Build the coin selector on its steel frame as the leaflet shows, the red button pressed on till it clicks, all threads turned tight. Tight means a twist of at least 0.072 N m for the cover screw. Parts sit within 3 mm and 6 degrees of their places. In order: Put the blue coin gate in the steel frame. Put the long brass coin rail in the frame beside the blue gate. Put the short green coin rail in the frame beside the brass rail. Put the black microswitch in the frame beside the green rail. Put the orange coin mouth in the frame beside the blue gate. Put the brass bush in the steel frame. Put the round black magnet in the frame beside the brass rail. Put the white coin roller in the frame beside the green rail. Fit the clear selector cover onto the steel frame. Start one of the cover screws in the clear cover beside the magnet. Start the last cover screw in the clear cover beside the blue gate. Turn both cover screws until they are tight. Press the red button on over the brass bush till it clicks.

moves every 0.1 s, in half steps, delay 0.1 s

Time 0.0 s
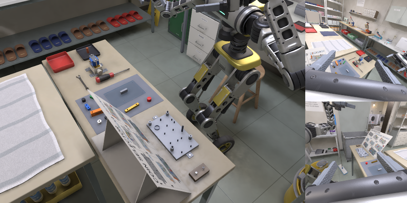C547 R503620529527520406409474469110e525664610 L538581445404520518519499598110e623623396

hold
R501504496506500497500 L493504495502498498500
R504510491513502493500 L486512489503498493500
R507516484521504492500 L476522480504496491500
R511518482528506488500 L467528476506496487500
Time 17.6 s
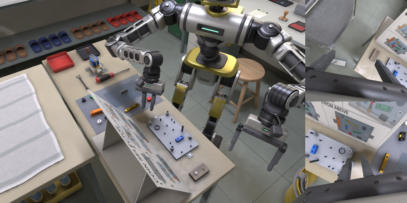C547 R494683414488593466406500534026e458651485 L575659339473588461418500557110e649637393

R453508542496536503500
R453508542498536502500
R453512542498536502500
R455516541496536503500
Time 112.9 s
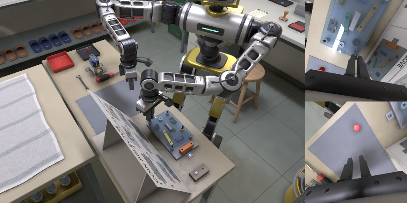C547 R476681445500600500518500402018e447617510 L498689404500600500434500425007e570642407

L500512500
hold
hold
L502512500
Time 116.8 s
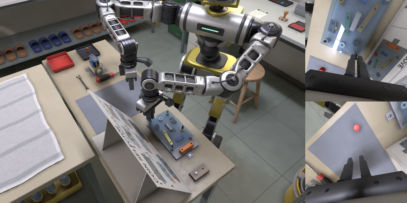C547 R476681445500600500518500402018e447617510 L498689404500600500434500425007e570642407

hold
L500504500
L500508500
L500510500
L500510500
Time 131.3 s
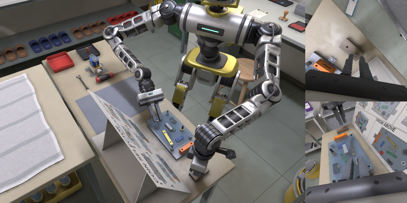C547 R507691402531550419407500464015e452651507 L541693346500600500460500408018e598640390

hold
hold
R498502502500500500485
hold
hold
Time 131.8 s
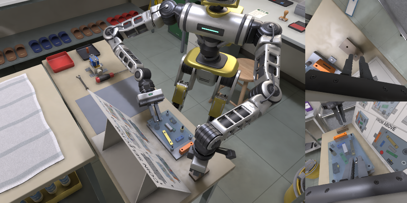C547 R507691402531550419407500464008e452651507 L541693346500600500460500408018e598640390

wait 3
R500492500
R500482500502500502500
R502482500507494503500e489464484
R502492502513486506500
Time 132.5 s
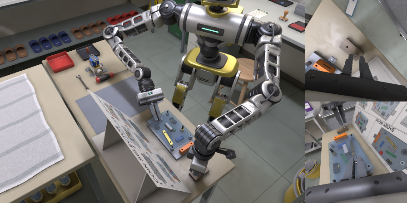C547 R507689403531550419407500464008e451650507 L541693346500600500460500408018e598640390

R501498504520480508500
R503500506525476512500
R501500506525476514500
R501500506523476514500
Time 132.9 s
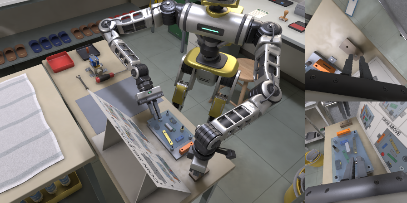C547 R507688403538565434413499450008e449634498 L541693346500600500460500408018e598640390

R501500506523476516500
R501500506523476516500
R499500506522476518500
R499498504520474519500
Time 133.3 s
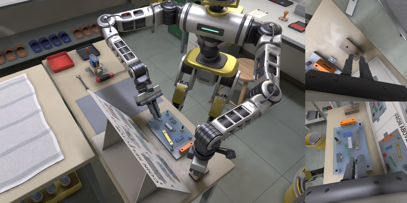C547 R507688405539577450422499437008e449629492 L541693346500600500460500408018e598640390

R499498504520474519500
R497498505520476519500
R494498503518476521500
R494498503517476523500
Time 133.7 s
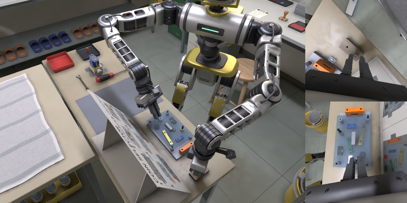C547 R507688406535589470435500424008e452625484 L541693346500600500460500408018e598640390

R494498501515476524500e522476457
R494500501515476524500
R494500499513476524500
R492500500513476524500
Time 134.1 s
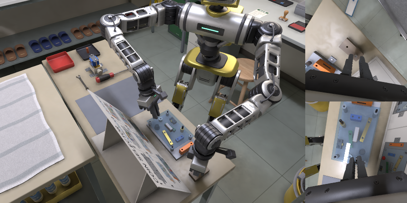C547 R505688406521597488453500412008e458620472 L541693346500600500460500408018e598640390

R492498500511476524500
R492498500511476524500
R489498498509476527500
R489500498507476527500
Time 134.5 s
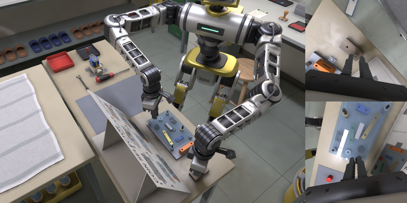C547 R504687406507600498467500405008e462617467 L541693346500600500460500408018e598640390

R491500496505476528500
R491500496505476528500
R491498496505476528500
R491500496503476526500
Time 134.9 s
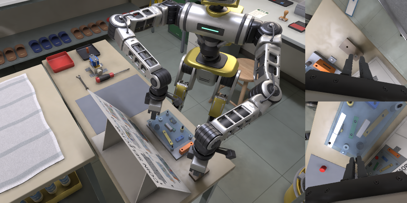C547 R502687405486599502485500401008e468614460 L541693346500600500460500408018e598640390

R491500496501478524500
R493502495500480522500
R495504497501486516500
R500508498500492508500
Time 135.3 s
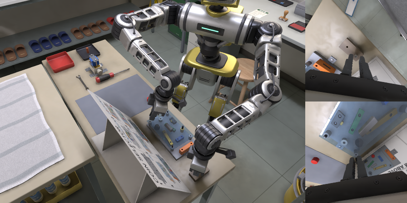C547 R500688404466594499503500400008e474612456 L541693346500600500460500408018e598640390

R500506500
hold
R500500500500500500500
R500500500
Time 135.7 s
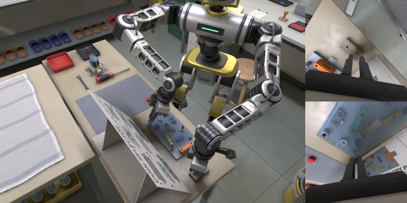C547 R499688404464593498506500400008e474612455 L541693346500600500460500408018e598640390

hold
R500504502
R500508502
hold
R500504500
R500502500498500502500e506494497
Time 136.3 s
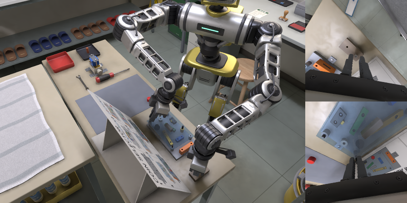C547 R499690404464593498505500400008e474612455 L541693346500600500460500408018e598640390

hold
R500498500500500500500
hold
hold
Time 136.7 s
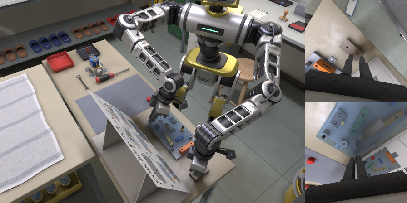C547 R500690404463593497506499400008e475612455 L541693346500600500460500408018e598640390

R500504500
R500508500
hold
R500502500
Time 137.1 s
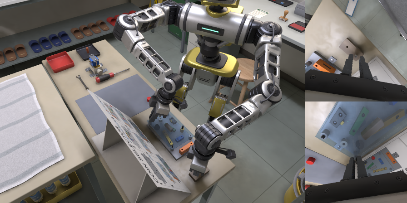C547 R499691404464593498505500400008e475612455 L541693346500600500460500408018e598640390

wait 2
R500502500
R500504500
R500506500
hold
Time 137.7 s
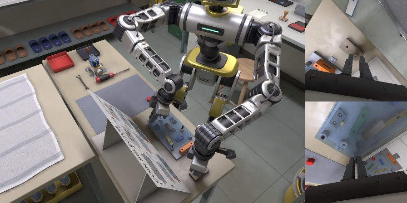C547 R499691404464593498505500400008e475613455 L541693346500600500460500408018e598640390

R500502500
hold
hold
R500504500
R500506500
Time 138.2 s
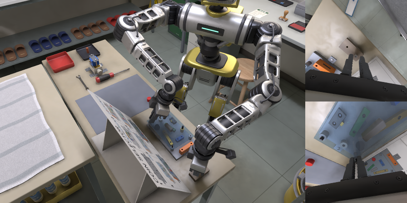C547 R499692404464593498505499400008e475613455 L541693346500600500460500408018e598640390

hold
hold
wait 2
R500502500500500500510
hold
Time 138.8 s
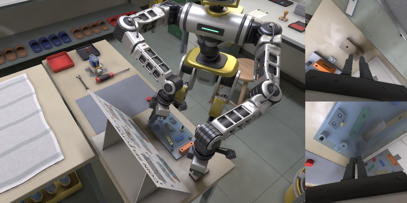C547 R499692404463593498505499400010e475613455 L541693346500600500460500408018e598640390

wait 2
R500498500
R500484500
R500468500500500498500
R500468500500496488500
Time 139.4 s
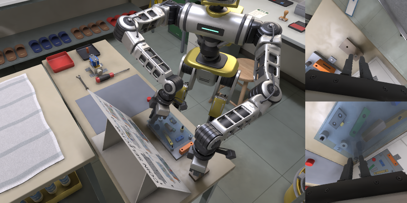C547 R500691404464593498505500400018e475612455 L541693346500600500460500408018e598640390

R500478498502492477500
R498490498504490469500
R495496497504488467500
R491500498504488467500
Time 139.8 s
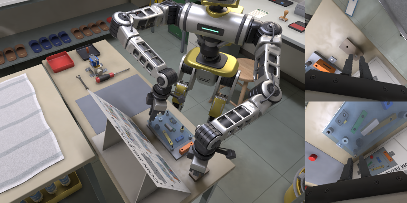C547 R499686404481598498511500401018e467612462 L541693346500600500460500408018e598640390

R492502500505490471500
R496510499504494481500
R500514500502496489500
R502510500
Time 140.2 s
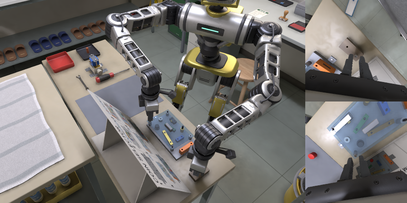C547 R498687404498600500517500402018e464616465 L541693346500600500460500408018e598640390

hold
hold
hold
R500508502 L500508500
R500516502500502502500 L498516502
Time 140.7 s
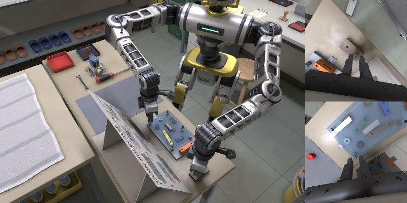C547 R498688404500600500518500402018e464617465 L541693346500600500460500408018e598640390

R500520502 L498518502
R500514500 L500514500
R500510500 L500510500
hold
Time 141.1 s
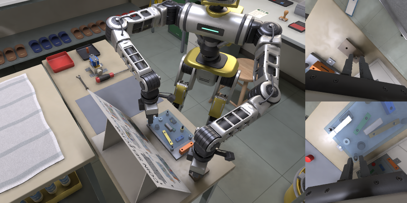C547 R498692404499600500517500402018e464618465 L541696346500600500460500408018e598641391

hold
R500500500500500500482 L500500500500500500482
hold
hold
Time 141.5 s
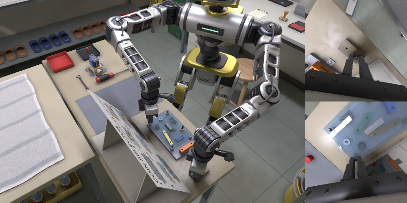C547 R498692404499600500517500402008e464618465 L541696346500600500460500408008e598641391

hold
hold
hold
L500490500
L500476500
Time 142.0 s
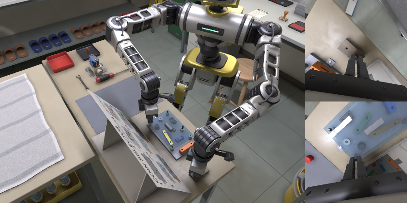C547 R498692404499600500517500402007e464618465 L541696346500600500460500408007e598641391

L500466502500498500500
L500462510
L501460536502494500500
L500462565502490500500
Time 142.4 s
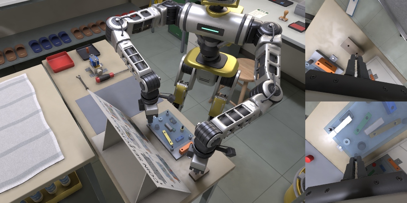C547 R498692404499600500517500402007e464618465 L541690347500600500461500408007e599639390

L500474586500490500500
L498484594500488500500e531530502
L498494598502488500500e519530504
L498498598502488500500
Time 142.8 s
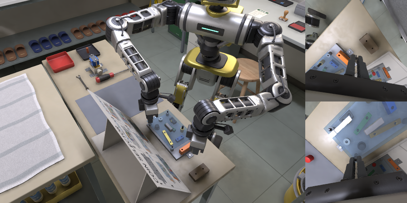C547 R498692404499600500517500402007e464618465 L540683366499600499469499405007e608644389

L501504589502490498500
L500510575502490498500
L499516549502494500500
L499518525
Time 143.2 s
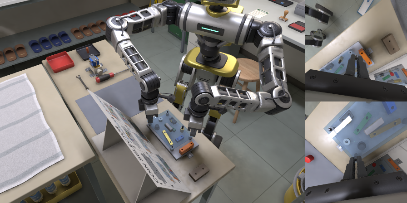C547 R498692404499600500517500402007e464618465 L540684383500600499476500403007e609648390

hold
hold
hold
L500506500
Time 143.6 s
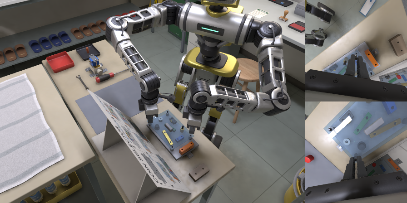C547 R498692404499600500517500402007e464618465 L540686386500600500477500403007e610649391

L498514500
L500514500
L500508500
hold
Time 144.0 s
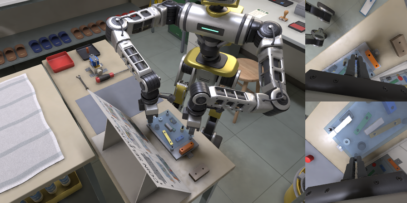C547 R498692404499600500517500402007e464618465 L540688386500600500476500403007e610650391

L500502500500498500500
hold
L500500500500500500500
hold
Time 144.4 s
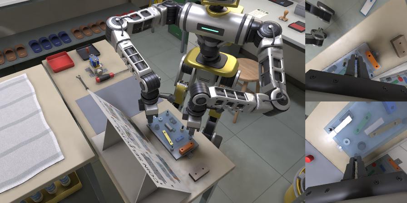C547 R498692404499600500517500402007e464618465 L540689386500600500477500403007e610650391

L500504500
L500508498
L500510498
L500510500
hold
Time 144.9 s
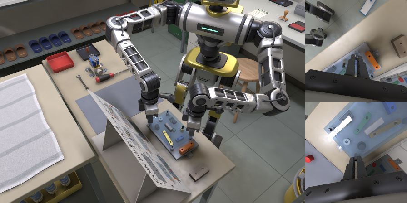C547 R498692404499600500517500402007e464618465 L540690386500600500477500403007e610651391

hold
hold
L500504500
L500508500
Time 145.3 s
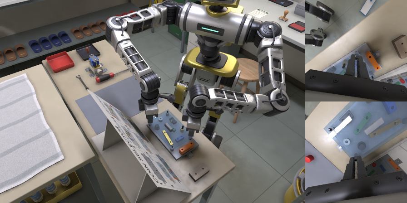C547 R498692404499600500517500402007e464618465 L540691386500600500477500403007e610651391

L500510500
R500500498500508500500 L500508500500508500500
R500500498500546500500 L500504500500546500500
R500500498500588500500 L500502500500588500500
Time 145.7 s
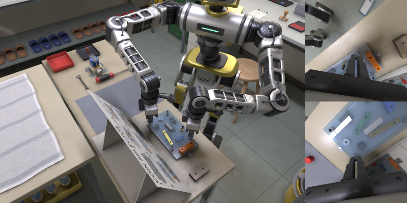C547 R498692404499600501511501401007e464618464 L540692386500600500471500404007e610652392

R500502498498608500500e502490500 L500502500500608500500
R500502498498612500500 L500502500500612500500
R500502498498614500500 L500502502500612500500
R500502498500614500500 L500502502500612500500
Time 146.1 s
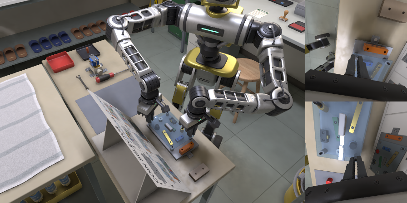C547 R498692404500600500430500428007e464617464 L540692386500600500407500463007e611648390

R500502498500614502500 L500502502502612500500
R500502498500614502500 L500502502502612500500
R500502498498614500500 L500502502500612500500
R500502498498614500500 L500502502500612500500
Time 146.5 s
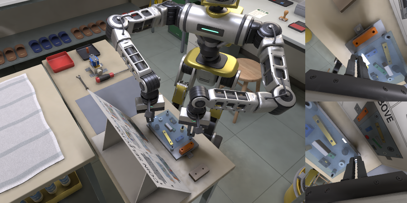C547 R498692404500600501400500493007e465617464 L540692386500600500406500534007e612645389

R500502498498612502500e504488497 L500502502502612500500
R500502498500612502500 L500502502502612500500
R500502498500614502500 L500502502500612500500
R500502498498614500500 L500502502500612500500
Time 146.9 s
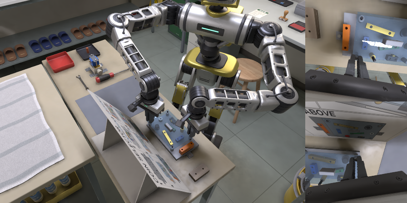C547 R498692404500600501435499576007e465615464 L540692386500600500471500596007e612641388

R500502498498614500500 L500502502502612500500
R500502498498614500500e505490495 L500502502502612500500
R500502498500614502500 L500502502500612500500
R500502498500612502500 L500502502500612500500
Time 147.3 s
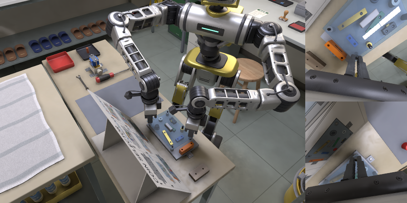C547 R498692404500600500502500600007e465613464 L540692386500600500542500591007e612639387

R500502498498614500500 L500502502502612500500
R500502498498606500500 L500502502502604500500
R500502498498568500500 L500502500500566500500
L500502500500526500500
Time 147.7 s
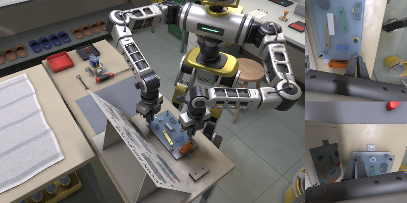C547 R498692404500600501571500570007e466611463 L540692386500600500593500536007e612637387

hold
R500502498500502500500
hold
R500502498500500500511 L500502502500498500511
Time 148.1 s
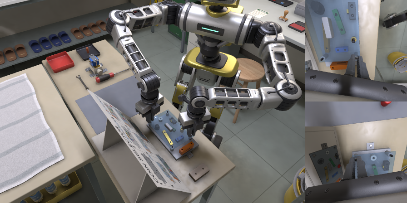C547 R498692404500600501575500567007e466611463 L540692386500600500595500531007e612637387

R500502498500498500500
R500502500500490500500 L500502500500490500500
R500500502500452500500 L500498498500452500500
R500500502500414500500e500500500 L500498498500412500500
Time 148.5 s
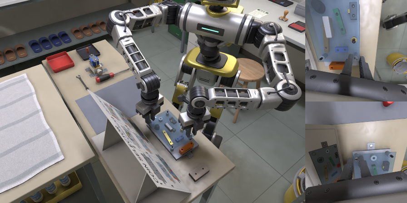C547 R498692404500600500569500572018e466611463 L540693386500600500592500539018e612637387

R500500500500396500500 L500500500500396500500
R500500500500392498500 L500500500500392500500
R500500500502392498500 L500500500500392500500
R500500500500392500500 L500500500500392500500
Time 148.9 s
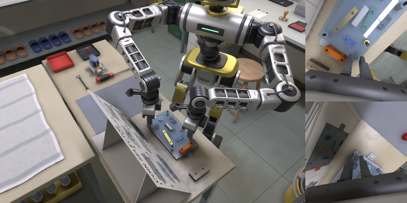C547 R498692404500600500490500600018e466613464 L540693386500600500530500595018e612640387

R500500500500390500500 L500500500500392500500
R500500500500390500500 L500498500500390500500
R500500500500392500500 L500500500500390500500
R500500500500392500500e500500500 L500500500500392500500
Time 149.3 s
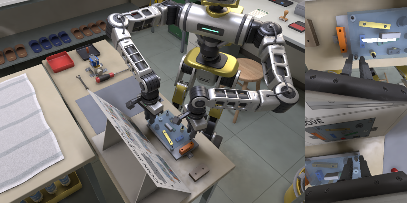C547 R498692404500600500428500569018e465615464 L540692386500600500461500592018e612641388

R500500500502392500500 L500500500500392500500
R500500500502392498500 L500500500500392500500
R500500500500392498500 L500500500500392500500
R498500500500390500500 L498500500500392500500
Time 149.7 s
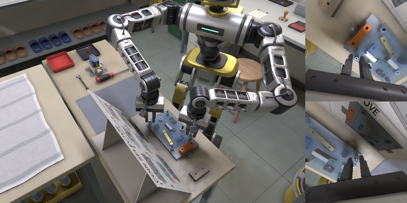C547 R498692404500600501400500496018e465616464 L540692386500600500407500536018e612644388

R500500500500390500500 L500500500500392500500
R500500500500392498500 L500500500502390500500
R500500500500392498500e500498500 L500500500500390500500
R500500500500396500500 L500502500500398498500
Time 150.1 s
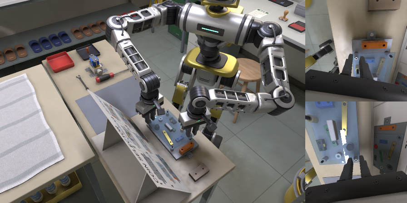C547 R498692404500600500434500425018e464618465 L540692386500600500410500457018e612647389

R502500500500424500500 L500500500500426500500
R500500500500456500482 L500500500500456500482
R500500500500480500500 L500500500500478500500
R500500500500492500500 L500500500500490500500
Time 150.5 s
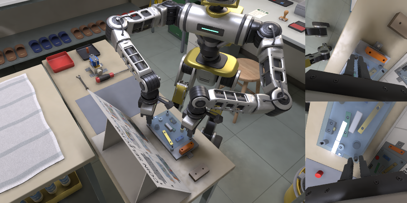C547 R498692404500600500477500403008e464618464 L540692386500600500440500420008e611649390

hold
hold
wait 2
R500500498500546500500 L500500500500546500500
R500500498500590500500 L500500500500592500500
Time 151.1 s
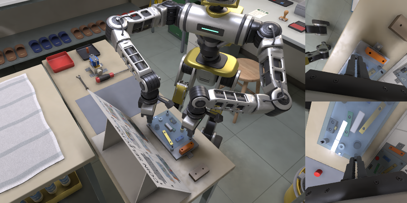C547 R498692404500600500479500402007e464618465 L540692386500600500442500418007e611650390

R500500498500608500500 L500500500500610500500
R500500498500612500500 L500500500500610500500
R500500500500612502500 L500500500500610500500
R500500500500610502500e504488497 L500500500500610500500
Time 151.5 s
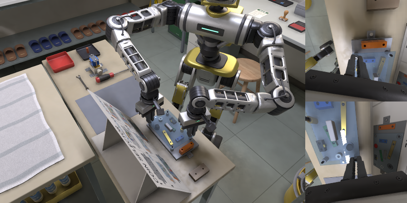C547 R498692404500600501413500451007e464617464 L540692386500600500401500489007e612646389

R500500500500610502500 L500500500500610500500
R500500500498610502500 L500500500500610500500
R500500500498610500500 L500500500500612500500
R500500500500610500500 L500500500500612500500
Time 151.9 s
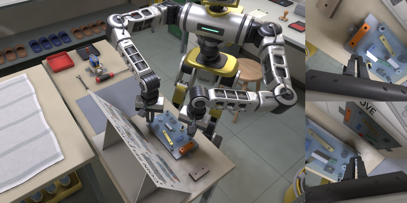C547 R498692404500600501402499520007e465616464 L540692386500600500418500557007e612643388

R500500500500612500500 L500500500500610500500
R500500500500612502500e506486497 L500500500500610500500
R500500500500610502500 L500500500500610500500
R502500498500610502500 L500500500500610500500
